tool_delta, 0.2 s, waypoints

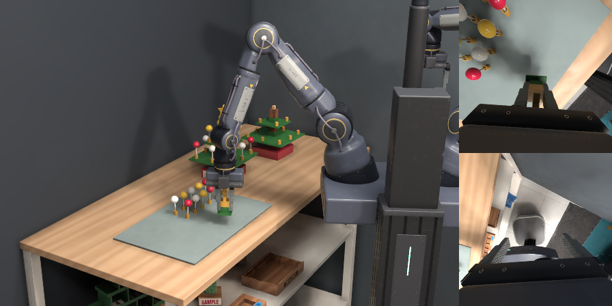R 662 602 2228, 0 100 0, 100 0 -8, 110. L -13 896 1917, 0 100 0, 99 0 -12, 26. Base. Camera 962, 0 35 94, 100 0 0

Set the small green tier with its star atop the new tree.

R500500500500500500500 L533502460500500504474 B500500500
